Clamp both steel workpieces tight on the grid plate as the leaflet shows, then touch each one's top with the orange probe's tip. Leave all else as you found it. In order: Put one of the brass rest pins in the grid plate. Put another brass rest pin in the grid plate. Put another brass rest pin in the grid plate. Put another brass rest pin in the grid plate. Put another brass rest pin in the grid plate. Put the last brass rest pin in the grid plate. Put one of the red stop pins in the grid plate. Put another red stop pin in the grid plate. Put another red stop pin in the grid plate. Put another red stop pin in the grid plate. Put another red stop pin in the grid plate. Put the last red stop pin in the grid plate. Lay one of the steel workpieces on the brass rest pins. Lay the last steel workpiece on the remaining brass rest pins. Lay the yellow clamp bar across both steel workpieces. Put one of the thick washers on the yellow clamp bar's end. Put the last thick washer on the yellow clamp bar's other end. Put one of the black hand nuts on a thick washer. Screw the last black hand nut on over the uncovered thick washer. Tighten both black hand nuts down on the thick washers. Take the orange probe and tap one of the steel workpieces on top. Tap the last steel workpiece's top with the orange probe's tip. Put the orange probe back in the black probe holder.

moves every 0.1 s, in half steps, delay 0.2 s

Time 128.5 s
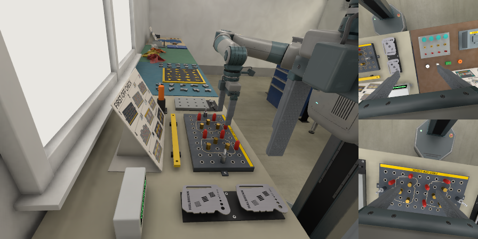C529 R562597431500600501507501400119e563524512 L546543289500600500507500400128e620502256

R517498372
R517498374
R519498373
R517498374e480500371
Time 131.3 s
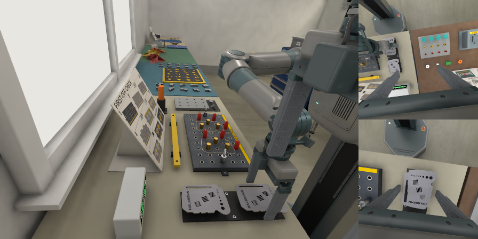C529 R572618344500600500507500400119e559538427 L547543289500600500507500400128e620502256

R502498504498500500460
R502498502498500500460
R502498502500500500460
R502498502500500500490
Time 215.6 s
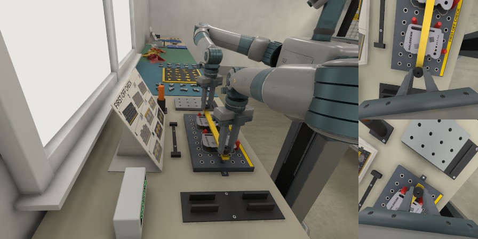C529 R547606475500600500587500550030e542521558 L554605386500600500593500537031e565518304

R502498500498500500512 L502500500500500500512
hold
hold
hold
R502500500500478500500 L502498500500478500500e500494500
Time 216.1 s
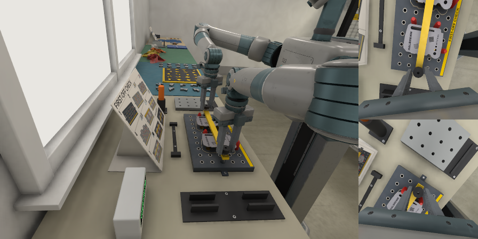C529 R547606475500600499587500549042e542521558 L554606385500600500593500537043e565518304

R502500500500436500500 L502498500500436500500
R502498500500398500500e497500494 L502498502500398500500
R502498502500380500500 L502498502500378500500
R502498502500374502500e500496498 L502498502500374502500
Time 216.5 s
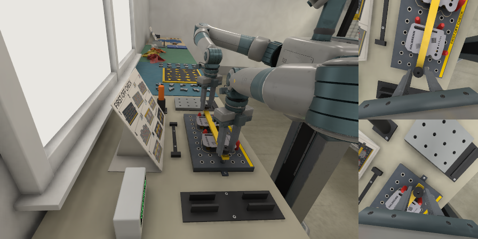C529 R547606475501600499574500568042e542521558 L554606385500600500582500557043e565517304

R502500500500374502500 L502500500500374502500
R502498500500372500500 L502498500500374500500e500500502
R502498500500372500500 L500498500500372500500
R502498500500372500500e500496500 L500498500500372500500
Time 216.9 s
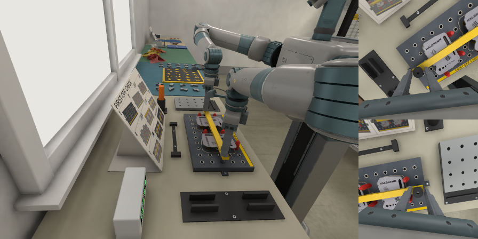C529 R547606475500600500505500600042e542521558 L554606386500600500519500598043e565518304

R502498500498374500500 L502498502500374500500
R502498500500374500500 L504498500500374500500e500498500
R502498500500374500500 L504498500500374500500
R502500502500374500500e500498502 L502498500500372500500
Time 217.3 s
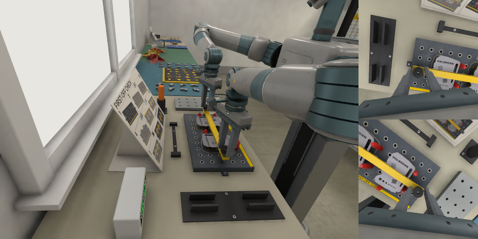C529 R547606475500600500433500574042e542520558 L553605386500600500444500583043e565518304

R502500502500372500500 L502500500500372500500
R502498500500372500500 L502500502500374500500e498502500
R502498500500372500500 L502498502500374500500
R502498500500374500500e500500500 L502498502500374500500e496496502
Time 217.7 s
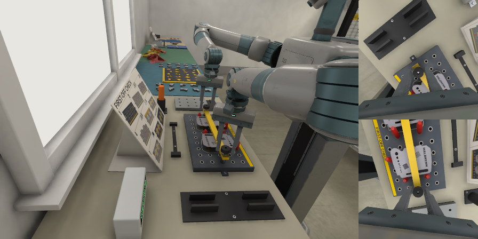C529 R547606475500600500400500505042e542520558 L554606385500600500402500519043e565518304

R502500500500374500500 L502498500500372500500
R502498500500374500500e500496502 L502498500500372500500
R502498500500374500500 L502500500500374500500
R502498500500374500500 L502500500500374500500e498500502
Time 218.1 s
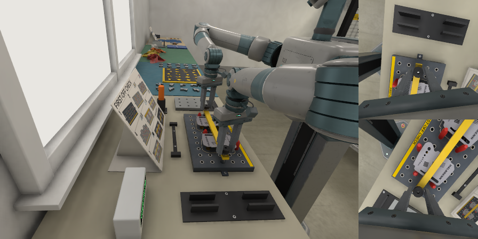C529 R547606475500600500426500433042e542520558 L554605386500600500417500444043e565518304

R502498500500372500500 L502498500500374500500
R502500502500372500500e500500502 L500498500500372500500
R502500502500372500500 L502498500500372500500
R502498500500374500500 L502498500500374500500e500502498
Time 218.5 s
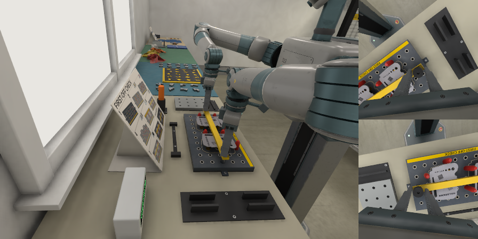C529 R547606475500600500495500400042e542520558 L554605385500600500481500402043e565518304

R502498500500374500500e500498500 L502498502500374500500
R502498500500374500500 L502498502500374500500
R502498500500374500500 L502498502500372500500e498500502
R502498500500396500500 L502498500500396500500
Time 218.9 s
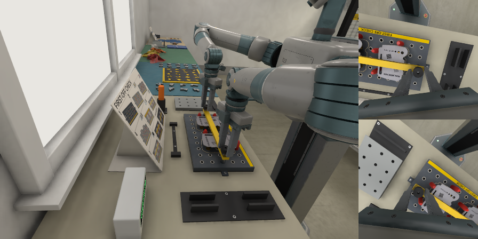C529 R547606475500600500567500426042e542520558 L553605385500600500556500417043e564518304

R502498500500438500500 L502498500500438502500
hold
hold
R502500502500500500460 L502500500500500500460
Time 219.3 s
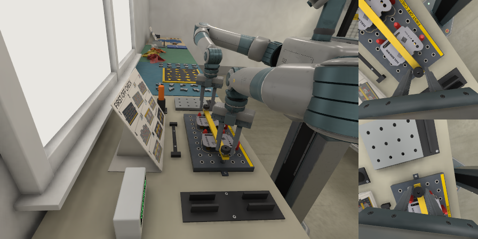C529 R547606475501600500596499472042e542520558 L553605386500600500591500459043e564518304

R502500502500500500460 L502500500500500500460
R502498500500500500463 L502500500500500500469
hold
R502498500500524502500e500494500 L502500500500524500500
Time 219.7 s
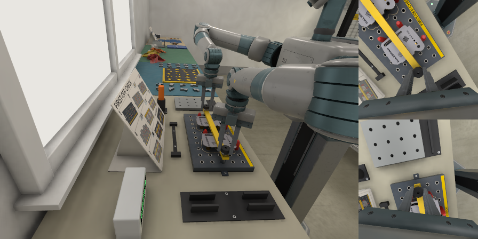C529 R547606475501600500596499473030e542520558 L554605385500600500592500460031e564518304

R502498500500564502500 L502500500500566500500
R502498500500602500500 L502500500500602500500e500498500
R502498500500620500500 L502500500500622500500
R502500502500626500500e500502498 L502500500500626500500
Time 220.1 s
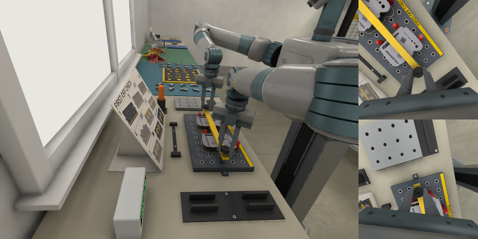C529 R547606475500600500588499452030e542520558 L554605385500600500580500440031e565518304

R502500502500626500500 L502500500500628500500
R500500502500626500500 L502500500500628500500
R500500502502628500500e500500498 L502500500500628500500e498500502
R500500502502628500500 L502500500498626500500
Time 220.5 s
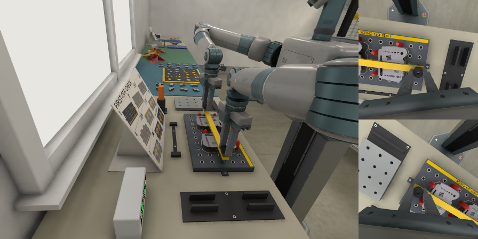C529 R547606475500600499530499404030e542520558 L554605386499600500515500401031e565518304

R500500502502628500500 L502500500498626500500
R500500502502626500500e498500498 L502500500498626500500
R500500502502626500500 L502500500498628500500
R502500502500626500500e500498498 L502500500498628500500e496498504
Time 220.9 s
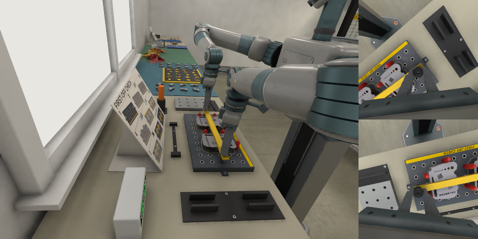C529 R547606475500600499453499412030e542521558 L554606386500600501441500419031e565518304

R502500502500628498500 L502500500498628500500
R502500502500628498500 L502500500498628500500
R502500502500628498500e500502500 L502500500498628502500e498498502
R502500502500626498500 L502500500500626502500
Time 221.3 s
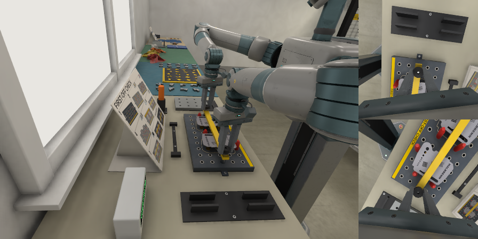C529 R547606475500600500404500471030e542521558 L554606386500600501401500485031e565518304

R502500502500626498500 L502500500500626502500
R502500502500626498500e500502502 L502500500500628502500
R502500502500628498500 L502500500500628502500
R502500502500628498500 L502500500500628502500e498500504
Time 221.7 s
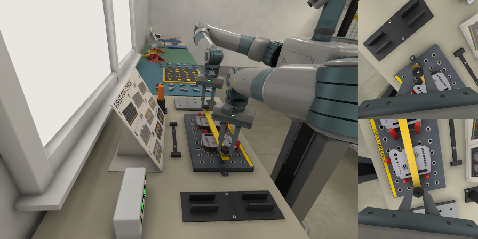C529 R547606475500600500411500546030e542521558 L554606386501600500419500559031e565518304

R502500502500628498500e503500506 L500500500500626502500
R502500502500626498500 L500500500500628502500
R502500502498626498500 L500500500500628502500e500500500
R502500502498626500500 L500500500500628502500
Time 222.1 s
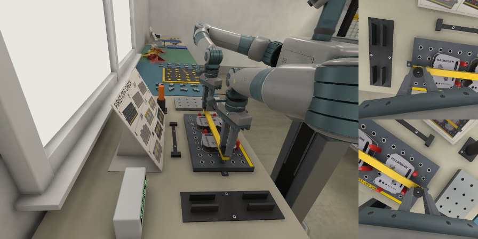C529 R547606475500600500470500596030e542520557 L554606386501600500485500599031e564518304

R502500502498628500500 L502500500500626502500
R502500502498628500500e502504504 L502500500500626500500e500500500
R502500502498628500500 L502500500500628500500
R502500500498604500500 L502500500502604500500
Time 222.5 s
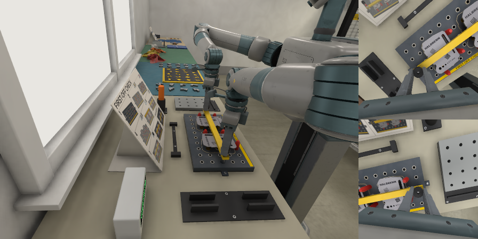C529 R547606475500600500546500589030e542521558 L554606385500600500559500581031e564517304

R502500500500562500500 L502500500502562500500
hold
hold
hold
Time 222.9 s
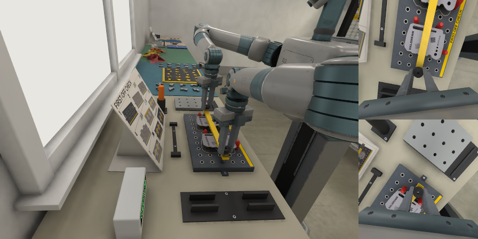C529 R547606475500600500586500551030e542521558 L554606385500600500593500537031e564517304

hold
R502500502498500500512 L502500500502500500512
hold
hold
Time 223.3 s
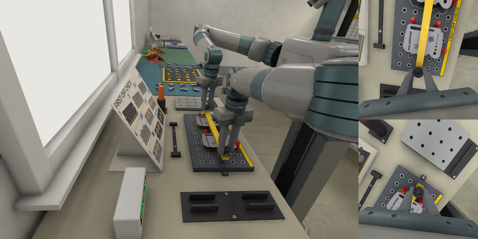C529 R547606475500600500587500550036e542522558 L554606385500600500593500536043e564518304

R502498500 L502498502500500500500
R502498500500476500500e500492496 L502498502500476500500
R502498500500434500500 L502498502500436500500e497496506
R502498500500398500500 L500498502500398500500
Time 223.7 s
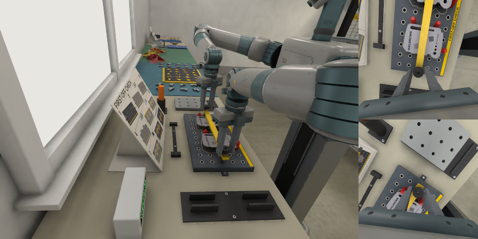C529 R547606475500600499585500553042e542521558 L554606385500600500592500539043e565518304

R502498500500380502500 L502498500500380500500
R502498500500374502500 L502498500500374500500
R502498500500374500500e500500498 L502498500500374500500e500498498
R502498500500374500500 L502498500500374500500
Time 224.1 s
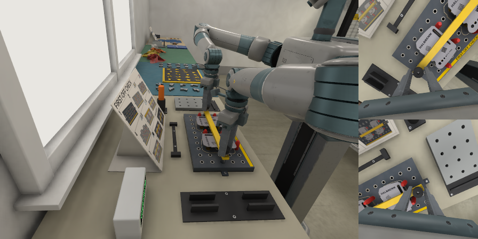C529 R547606475500600500533500594042e542521558 L554606385500600500548500588043e565518304

R502498500500374500500e500494502 L502498502500372500500
R502500500500372500500 L502500502500372500500
R502498500500372500500 L502500502500372500500
R502498500500372500500e500500500 L502500500500374500500e498498500
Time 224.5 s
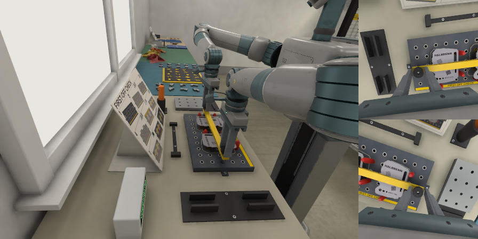C529 R547606475500600500457500590042e542521558 L554606386500600500471500596043e565518304

R502498500498374500500 L502498500500374500500
R502500500498374500500e502494502 L502498500500374500500
R502500502500374500500 L502498500500374500500
R502498502500372500500 L502498500500374500500
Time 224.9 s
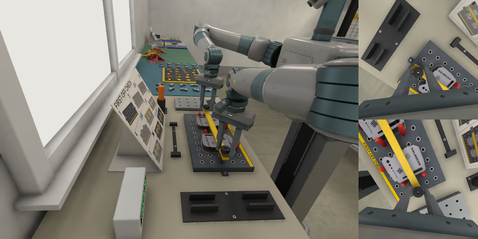C529 R547606475500600500406500533042e542521558 L553606385500600501412500548043e565518304

R502498500500372500500e498502500 L502498500500372500500e497498506
R502498500500374500500 L502500502500372500500
R502498500500374500500 L502498502500372500500
R502500500500374500500e498502500 L502500500500374500500
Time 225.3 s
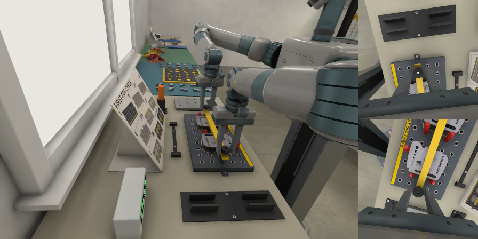C529 R547606475500600500410500457042e542520558 L553606385500600500404500471043e565518304

R502500500500372500500 L502498500500374500500
R502498500500372500500e500496500 L502498500500374500500e498498502
R502498500500374500500 L502498500500372500500
R502498500500374500500e500494500 L502498500500372500500
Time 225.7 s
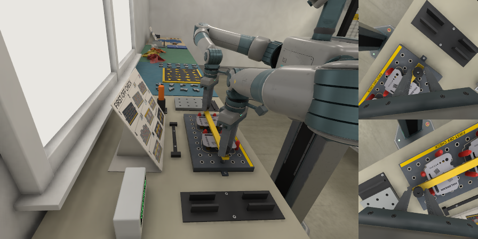C529 R547606475500600500467500406042e542521558 L554606385500600500452500412043e564518304

R502498502500374500500 L502498500500374500500
R502498502500372500500 L502498500502374500500e502498500
R502498500500372500500 L502498502502374500500
R502498500500374500500e498500500 L502498502500372500500
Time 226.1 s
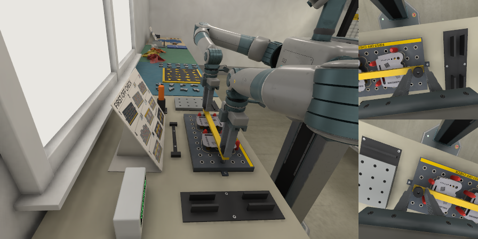C529 R547606475500600500543500410042e542520558 L554606385500600500529500404043e564518304

R502500500500374500500 L502500502500372500500
R502500500500396500500e498498500 L502500500500396500500
R502500500500438500500 L502500500500438500500
hold
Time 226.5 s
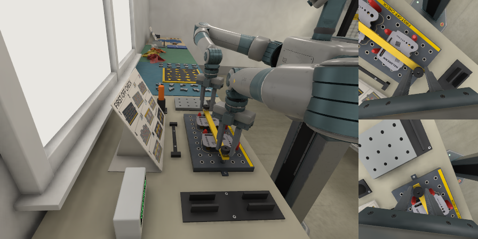C529 R547606475501600500593499464042e542520558 L554606386500600500587500450043e564518304

hold
R502498502500500502460 L502498500500500500460
R502498502498500502460 L502498500500502500460
R502498500498500500463 L502498500500502502460
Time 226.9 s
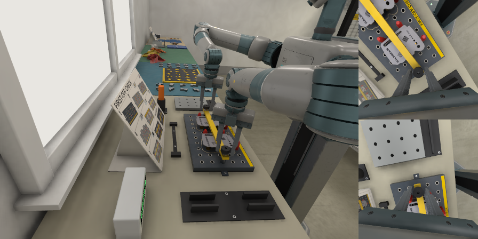C529 R547606475500600500597500474037e542520557 L554606386500600500592500460040e564518304

R502498500500500500500
R502498500500524500500 L502498500500524500500
R502498500500566500500e500502502 L502498500500564500500
R502498500500602500500 L502498500500602502500
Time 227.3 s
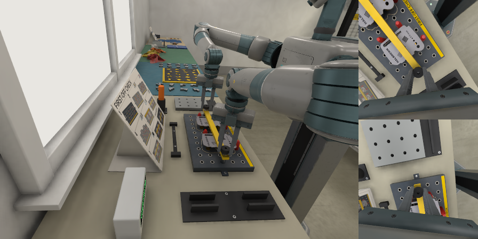C529 R547606475500600500596500471030e542520558 L554606385500600500590499456031e564518304

R502498500500620500500e502498500 L502498500500620500500e500498498
R502498500500626500500 L502498500500626500500
R502498502500626500500 L502498500500626500500
R500498502500626500500e500502500 L502498500500628500500e500500502
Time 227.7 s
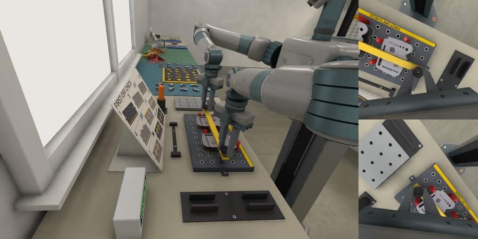C529 R547606475500600500556500417030e542520558 L554606385500600500543500410031e564518304

R500498502500626500500 L502498500500628500500
R500498502500628500500e500500498 L502498500500628500500
R500498502500628500500 L502498500500626500500
R500498502500628500500e500502498 L502498500500626500500
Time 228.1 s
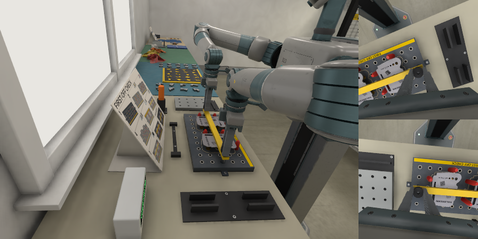C529 R547606475500600500482500402030e542520558 L554606386500600500466500406031e564518304

R500498502500628500500 L502498500500626500500
R500498502500628500500e500498500 L502498500500628500500e502496500
R502498502500626500500 L502498500500628500500
R502498502500626500500 L502498500500628500500
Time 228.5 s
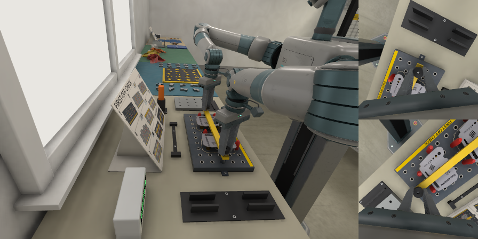C529 R547606475500600500417500444030e542521558 L554606386500600500410500457031e564518304

R502498502500626500500e500504500 L502498500500626500500
R502498502500628500500 L502498500500626500500
R502498502500628500500e502498502 L502498500500626500500e500494500
R502498502500628500500 L502498500500628500500
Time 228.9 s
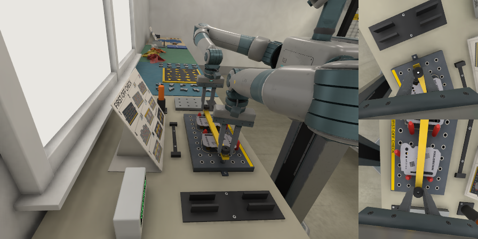C529 R547607475500600500402500518030e541521558 L554606386500600500406500534031e565518304

R502498502500626500500e500500502 L502498500500628500500
R502498502500626500500 L502498500500628500500
R502498502500628500500e500502502 L502498500500626500500
R502498502500628500500 L502498500500626500500
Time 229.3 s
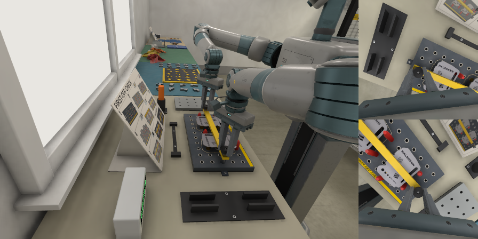C529 R547607475500600500443500582030e541521558 L554606386500600500458500591031e564517304

R502498502500628500500e502498502 L502498500500626500500e498498502
R502498502500626500500 L502498500500628500500
R502498502500626500500e502498504 L502498500500628500500
R502498502500626500500 L502498500500628502500e500502502
